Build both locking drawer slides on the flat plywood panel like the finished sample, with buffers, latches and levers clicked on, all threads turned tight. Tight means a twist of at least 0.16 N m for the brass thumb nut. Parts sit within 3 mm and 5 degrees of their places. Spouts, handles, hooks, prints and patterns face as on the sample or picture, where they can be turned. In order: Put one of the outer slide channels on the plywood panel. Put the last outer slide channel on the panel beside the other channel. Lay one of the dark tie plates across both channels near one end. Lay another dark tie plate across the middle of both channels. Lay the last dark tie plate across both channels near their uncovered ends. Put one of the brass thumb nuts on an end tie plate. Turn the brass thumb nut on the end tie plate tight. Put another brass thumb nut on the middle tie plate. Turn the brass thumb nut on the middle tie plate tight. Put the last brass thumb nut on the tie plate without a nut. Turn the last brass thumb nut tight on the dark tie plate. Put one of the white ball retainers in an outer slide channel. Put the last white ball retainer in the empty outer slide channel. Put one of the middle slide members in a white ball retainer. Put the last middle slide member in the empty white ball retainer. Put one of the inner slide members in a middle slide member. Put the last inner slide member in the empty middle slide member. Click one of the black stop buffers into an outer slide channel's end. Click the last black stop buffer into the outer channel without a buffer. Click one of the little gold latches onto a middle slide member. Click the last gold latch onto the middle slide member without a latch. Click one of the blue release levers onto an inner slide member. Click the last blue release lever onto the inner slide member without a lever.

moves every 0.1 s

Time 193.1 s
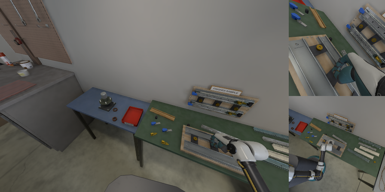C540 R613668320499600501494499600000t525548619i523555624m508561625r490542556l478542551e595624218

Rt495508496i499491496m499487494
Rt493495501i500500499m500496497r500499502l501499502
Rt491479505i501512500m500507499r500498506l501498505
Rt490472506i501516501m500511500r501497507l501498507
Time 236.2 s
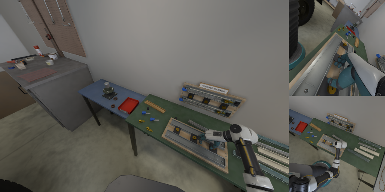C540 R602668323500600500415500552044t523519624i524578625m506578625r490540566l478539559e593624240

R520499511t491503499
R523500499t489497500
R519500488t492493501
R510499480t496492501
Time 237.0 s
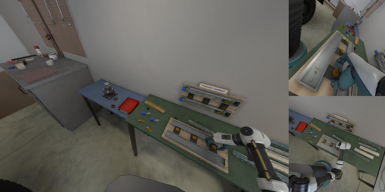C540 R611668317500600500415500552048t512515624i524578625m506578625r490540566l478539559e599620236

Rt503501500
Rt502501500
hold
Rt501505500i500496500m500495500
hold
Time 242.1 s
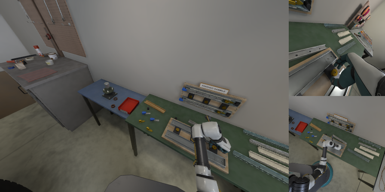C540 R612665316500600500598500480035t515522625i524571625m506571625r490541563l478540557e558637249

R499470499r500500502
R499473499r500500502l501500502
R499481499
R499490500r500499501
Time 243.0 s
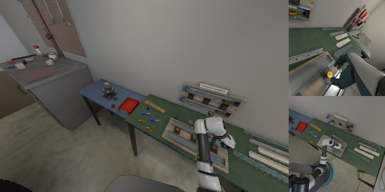C540 R613656316500600500599500483031t515524625i524569626m506569625r490540566l479539559e560636251

R538499501500474500500t500504500i500496500m500497500r500501500
R550499502500466500500t500504500i500496500m500496500r500500501
R558498502500460500500t500501501i500497501m500497501r500500501
R559497502501459500500t500503500i500495500m500496500
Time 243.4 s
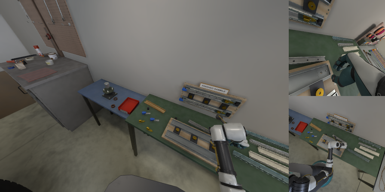C540 R631657317499600499597501524017t515531624i524563626m506563625r490540566l479539559e580632239

R558497502501458500500t500507498i499495499m500497499r500500499
R558498502501459500500t502518494i498490497m499491497r500500497l500500498
R553497502501462500500t500504499i500497499m500498499r500500499l500499500
R547497502501467499500t501508498i500496499m500496499r500500498l500500498
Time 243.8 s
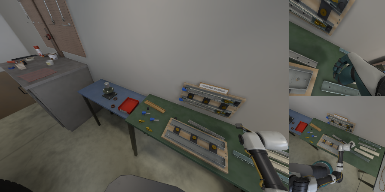C540 R653657319499600499570502571000t516543621i523555624m506557623r490540565l479539558e602618229

R534496502501476499500t499491504i501505502m501504502r500500502l500500501
R521497501501485499500t499493503
R509498501501493500500
R503498500i500502500
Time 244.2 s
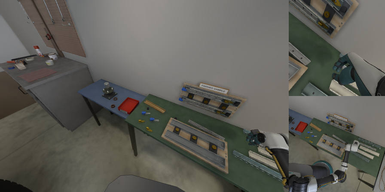C540 R663656319500600499551501586009t515536624i523559626m507560625r490540566l479539559e607611230

hold
hold
B500498500
B499494500
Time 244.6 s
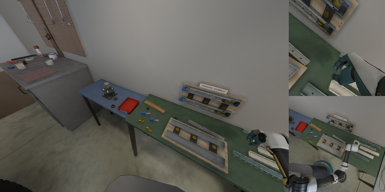C540 R664656319500600500551500586011t515534625i523560625m507560625r490540566l479539559e608611231

B499487500
B499480500
B498473499
B497468499
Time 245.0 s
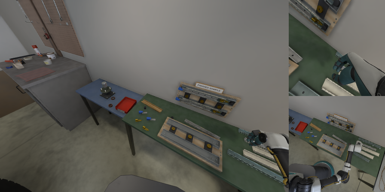C540 R665656319500600500551500586011t515534625i523560625m507560625r490540566l479539559e607611231

B497463499
B497460499
B496457499
B496456499
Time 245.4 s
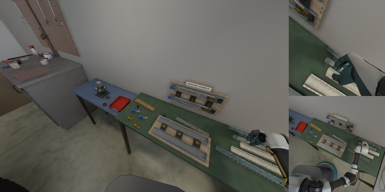C540 R664656319500600500551500586011t515534625i523560625m507560625r490540566l479539559e606611231

B496455499
B497456499
B497457500
B497461500
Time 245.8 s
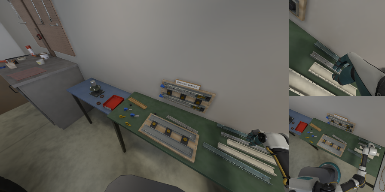C540 R663656319500600500551500586011t515534625i523560625m507560625r490540566l479539559e607611231

B497465499
B498471499
B498476499
B498482500
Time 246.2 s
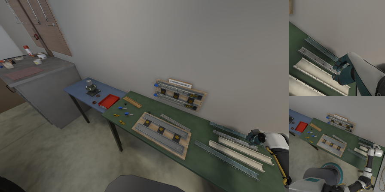C540 R663656319500600500551500586011t515534625i523560625m507560625r490540566l479539559e606611231

B499489500
hold
hold
B500500500
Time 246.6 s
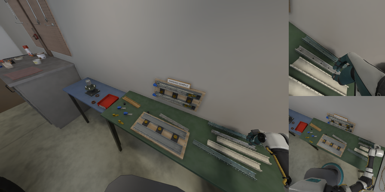C540 R663656319500600500551500586011t515534625i523560625m507560625r490540566l479539559e607611231

R498498497502500499500
R498500493504500497500
R494501487508500495500
R490502485510500494500
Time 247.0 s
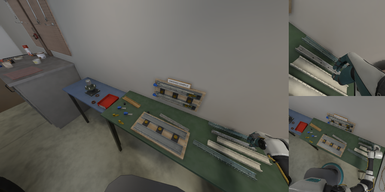C540 R663657317503600505551494586012t515534625i523560625m507560625r490540566l479539559e609610224

R487510484511500494500
R487520486510500494500
R491529490507499496500
R495532495504499498500
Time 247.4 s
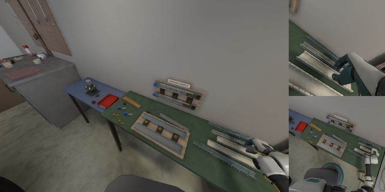C540 R659665313511598518549479584012t515534625i523560625m507560625r490540566l479539559e607611212

R498528499
R498523501
R499515500
R499508500
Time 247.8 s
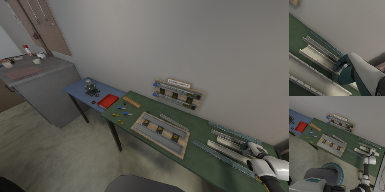C540 R659674312511598519549478584012t515534625i523560625m507560625r490540566l479539559e602617214

R499503500
hold
Rt500499500
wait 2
Rt500505500i500495500m500495500
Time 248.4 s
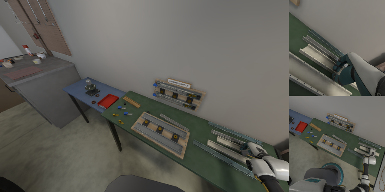C540 R659674313511598519549478584011t515534624i523560625m507560625r490540566l479539559e602617215

hold
Ri500495500m500495500
R499500500t500505500i500495500m500495500
Rt501500500i500495500m500497500
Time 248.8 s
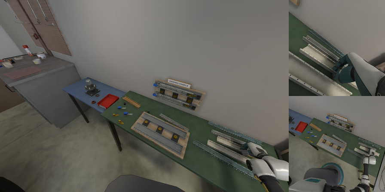C540 R659674313511598519549478584002t515539625i524555626m507555626r490540566l479539559e602618215

Rt502516494i498493497m499493496r500500498l500500499
Rt504531484i496486492m498486491r500500497l500500497
Rt506542474i495480489m498481487l501500497
Rt507540475i496480489r500500497
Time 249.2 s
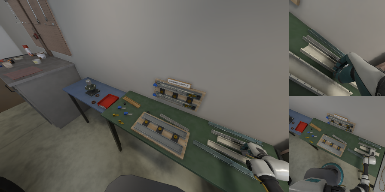C540 R659675312511598519549478584000t514542624i522554625m505554625r490540564l478539557e601618214

Rt507538476i496479489m499480488r500500497l501501498
R498494500l501501498
R498485500t506538477r500500497l500500498
R499472500i494480490r500500497l500500498
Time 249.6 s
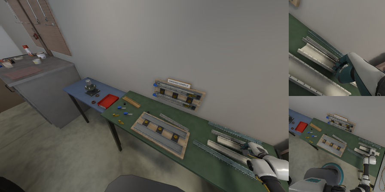C540 R659672312511598519549478584000t515542623i525554625m507555625r490540560l479540554e602617213

R499459500501501500500
R491458502500504500500r500501497l500501498
R478466505500511500500
R464479508500518500500
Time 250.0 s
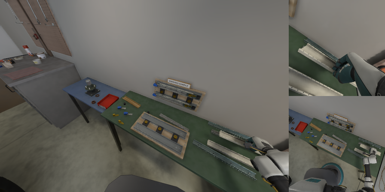C540 R655659313512598518554478581000t515542623i524554625m507555625r491541558l479541552e608609209

R454490510500524500500r499501499l500501499
R448496512500527500500
R445498513500529500500
R447499513500528500500r500501499l500500499
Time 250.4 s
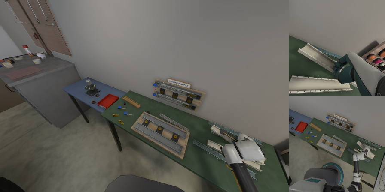C540 R635656317518597513581477553000t515542623i524554625m507555625r490541557l478542551e588629219

R451499512500526500500
R460500510499521500500
R471500507499514500500
R484499504499508500500
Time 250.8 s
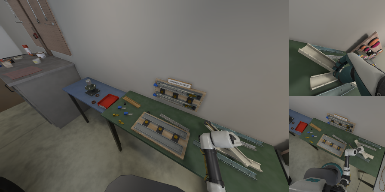C540 R622656320521597508592477531000t515542623i524554625m507555625r490542556l478542551e565639234

R493499501
R498499500
hold
hold
hold
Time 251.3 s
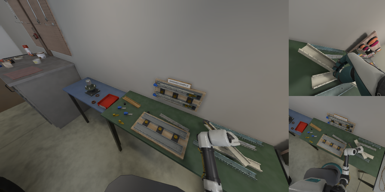C540 R621657320521597507593478530000t515542623i524554625m507555625r490542556l478542551e563639236

hold
B499500503
B498501511
B496501523
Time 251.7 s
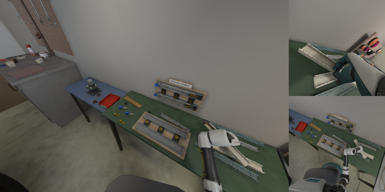C540 R621657320521597507593478530000t515542623i524554625m507555625r490542556l478542551e563639236

B493502536
B491502548
B489502557
B488502565
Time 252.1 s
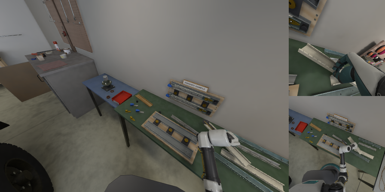C540 R621657320521597507593478530000t515542623i524554625m507555625r490542556l478542551e563639235

B487503571
B486503576
B485503579
B485503579
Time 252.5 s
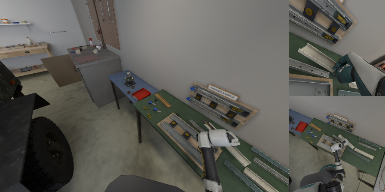C540 R621657320521597507593478530000t515542623i524554625m507555625r490542556l478542551e563639235

B486503576
B486503572
B487503566
B489503558
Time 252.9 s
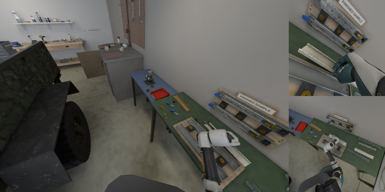C540 R621657320521597507593478530000t515542623i524554625m507555625r490542556l478542551e563639236

Rt507537477i494479489m497479486r500501500 B491502547
B493501536
B496501525
B498501512
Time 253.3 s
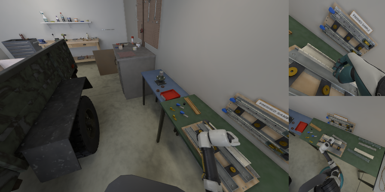C540 R621657320521597507593478530000t515542623i525554625m507554625r490543556l478542551e563639237

hold
hold
hold
R499498500499500502500
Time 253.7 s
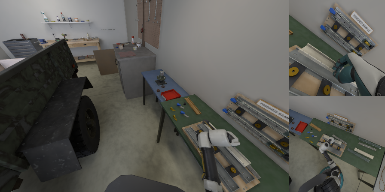C540 R621657320521598507593478530000t515542623i525554625m507554625r490543556l478542551e563639236

R498498499498500504500
R498497499497501507500
R497498499496502510500
R497499499496502512500
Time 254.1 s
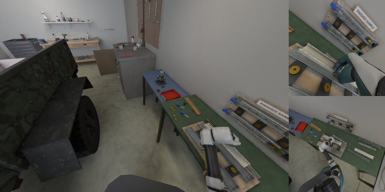C540 R620657319511599502595489529000t515542623i525554625m507554625r490543556l478542551e565638239

R497501499496501511500
R497507499496501508500
R498513499497500505500
R498515499499500503500
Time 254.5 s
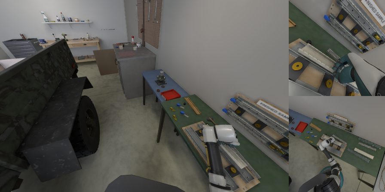C540 R619660319501600498596500529000t515542623i525554625m507554625r490543556l478542551e568637241

R499512499
R499511500
R500510501
R502507501
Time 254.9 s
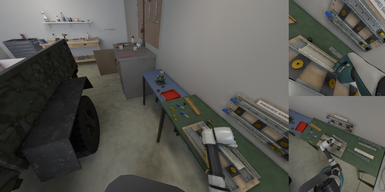C540 R619665319500600498596501529000t515542623i525554625m507554625r490543556l478542551e568637240

R504503501
R504500501500500499500
R503499501501500497500
R501500501502500493500
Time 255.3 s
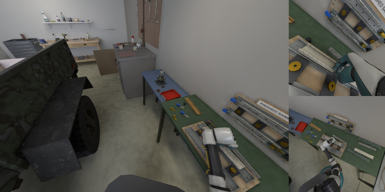C540 R621666320501600498596499529000t515542623i525554625m507554625r490543556l478542551e568637240

R497502500503500490500
R496503499504500489500t506538477m498480488
R496503499504500490500
R497501499502500494500
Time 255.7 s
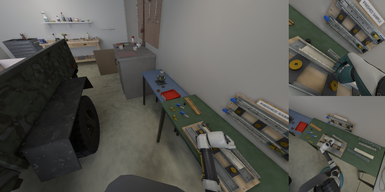C540 R621668320515599503595484528000t515541623i525553625m506554625r490543556l478542551e563639237

R497500499
R498500499500500499500
hold
hold
Rt505530485i495484492m499484491
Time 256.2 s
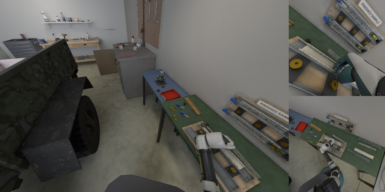C540 R620668319517599504594483528000t515541623i525553625m506554625r490543556l478542551e562639236

Rt501511496i498494498m500494497
Rt500499500i500501500m500501500
Rt500497500i501503500m501503500
Rt500495500i501505500m500505500
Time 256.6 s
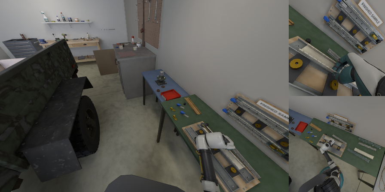C540 R620668319517599504594483528002t515539624i525556625m506556625r490543556l478542551e562639236

Rt500494500i500505500m500505500r500498503l500499504
Rt501493501i499504500r500498507l500499503
Rt500496500i499502500m500501500r500499505l501498506
R499497500t500499500r500500503l501499502
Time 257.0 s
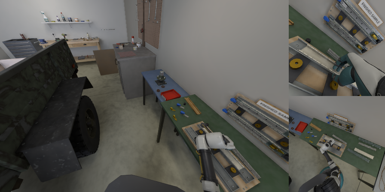C540 R620668319517599504594483528013t515533624i524561625m506561625r490541561l478540554e561639236

R499492500r500500502l500500502
R499485500t500499501l500500502
R499475500r500500502l500500503
R499470500r500500502l500500502
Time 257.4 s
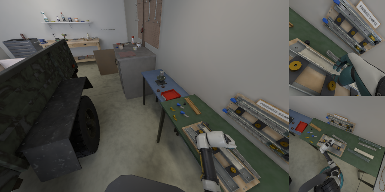C540 R620663319517599504594483528013t515532624i524561625m506561625r490541563l478540558e562639237

R499474500r500500502l500500502
R499482500l501500501
Rr500499501
R499495500
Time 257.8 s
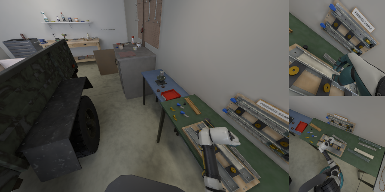C540 R620656319517599504594483528013t515532625i524561625m506561625r490541565l479540559e564638239

Rl500499500
hold
hold
R504499498500497502500t500489500i500512500m500512500
R511499496499493504500t500480500i500520500m500520500
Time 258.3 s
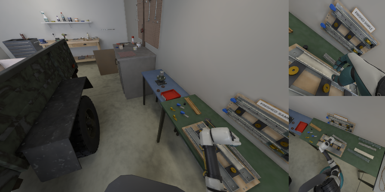C540 R621656319515599504594485530023t515528625i524566625m506566625r490540566l479539559e565638238

R522499492498486506500
R528498490497480508500
R529498489497479509500
R525497490497482508500
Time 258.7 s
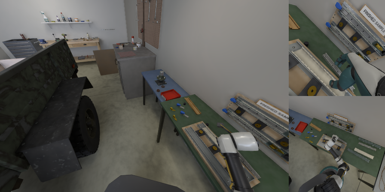C540 R631656315504600502585496553053t515513625i524581625m506580625r490540566l479539559e584632228

R517497493497488505500
R509497497498492503500
R503498499
hold
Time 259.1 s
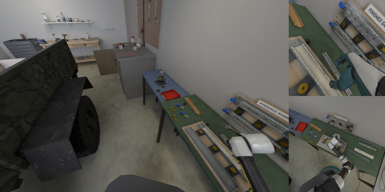C540 R635656314500600500579500561053t515512625i524581625m506581625r490540566l479539559e594625223

hold
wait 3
R499499501
hold
hold
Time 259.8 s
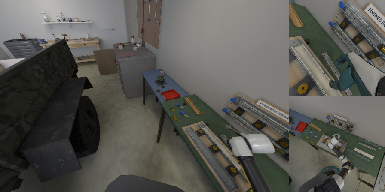C540 R635656314500600500579500561053t515512625i524581625m506581625r490540566l479539559e594625223

hold
hold
B497498497
B492494490
B486489482
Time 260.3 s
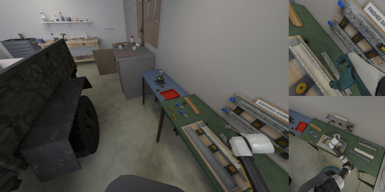C540 R636656314500600499579500561053t515512625i524581625m506581625r490540566l479539559e595625221

B480484476
B474480470
B471478465
R498498499 B468476461
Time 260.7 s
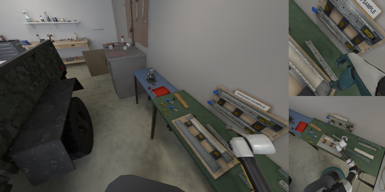C540 R636656313500600500579500561053t515512625i524581625m506581625r490540566l479539559e595624222

B466475459
B465474458
B465474458
B466475459
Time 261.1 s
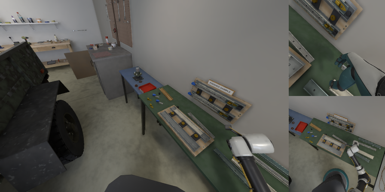C540 R635656314500600500579500561053t515512625i524581625m506581625r490540566l479539559e595625219

B468477462
B472479466
B477482472
B482486477
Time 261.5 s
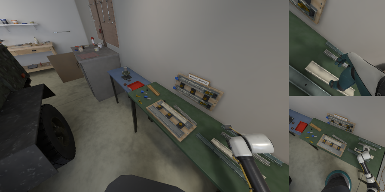C540 R635656315500600500579500561053t515512625i524581625m506581625r490540566l479539559e593625224

B487491484
B493495492
hold
hold
